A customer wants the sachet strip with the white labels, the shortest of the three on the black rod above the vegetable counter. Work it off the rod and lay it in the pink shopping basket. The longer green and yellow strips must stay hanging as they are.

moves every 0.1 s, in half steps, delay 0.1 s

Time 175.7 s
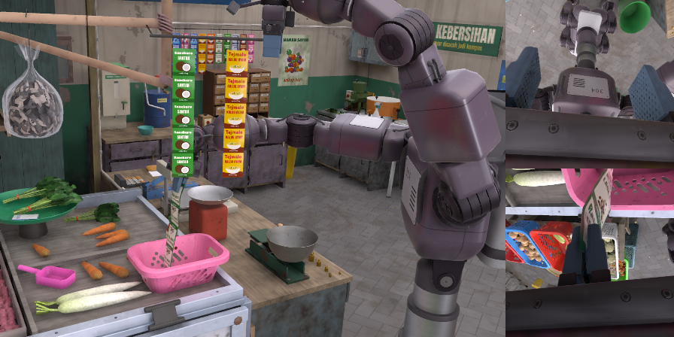C517 R448649658475595483583530548002e545600680 L514531584499600500510500599094e578515533

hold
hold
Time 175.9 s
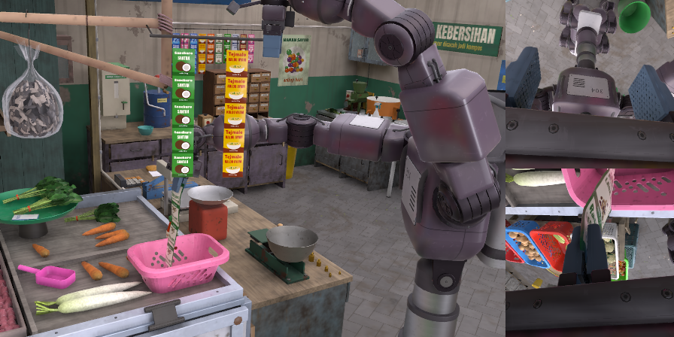C517 R448649658475595483583531548002e545600680 L514531584499600500510500599094e578515533

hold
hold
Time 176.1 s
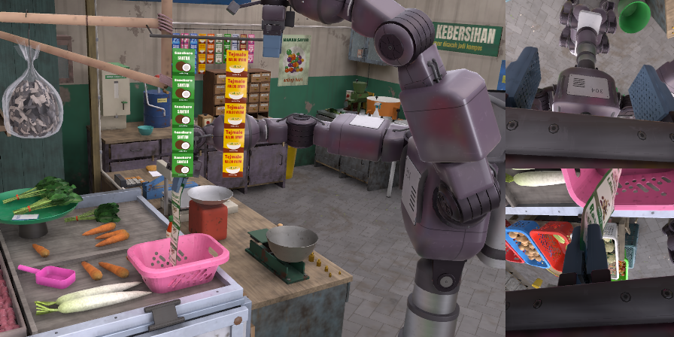C517 R448649658475595483583530548002e545600680 L514531584499600500510500599094e578515533

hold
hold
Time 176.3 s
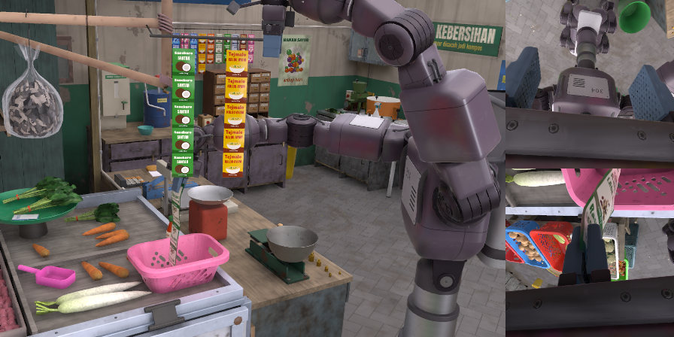C517 R448649658475595483583530548002e545600680 L514531584499600500510500599094e578515533

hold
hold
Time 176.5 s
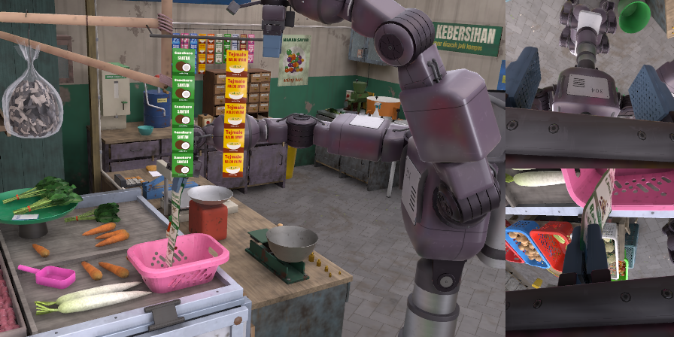C517 R448649658475595483583530548002e545600680 L514531584499600500510500599094e578515533

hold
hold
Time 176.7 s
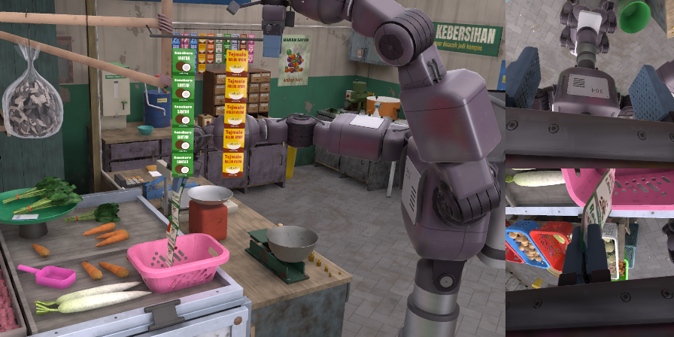C517 R448649658475595483583530548002e545600680 L514531584499600500510500599094e578515533

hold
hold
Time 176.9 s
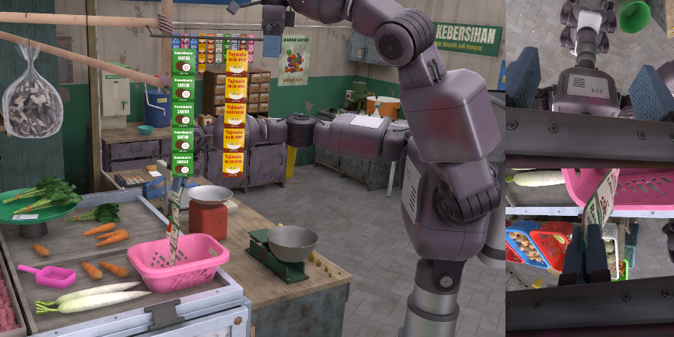C517 R448649658475595483583530548002e545600680 L514531584499600500510500599094e578515533

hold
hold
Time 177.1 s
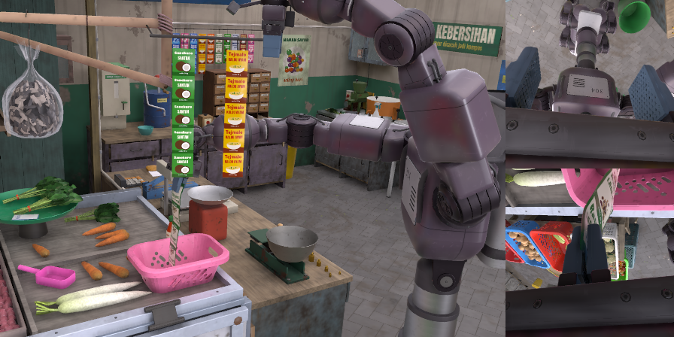C517 R448649658475595483583530548002e545600680 L514531584499600500510500599094e578515533

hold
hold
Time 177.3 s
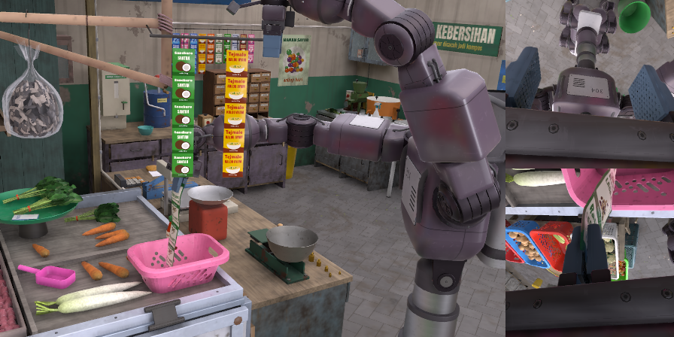C517 R448649658475595483583530548002e545600680 L514531584499600500510500599094e578515533

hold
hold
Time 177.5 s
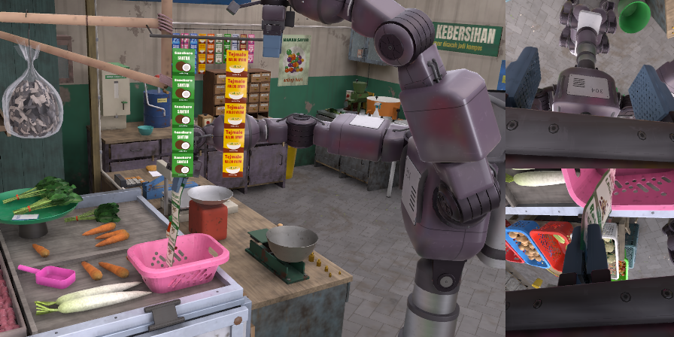C517 R448649658475595483583530548002e545600680 L514531584499600500510500599094e578515533

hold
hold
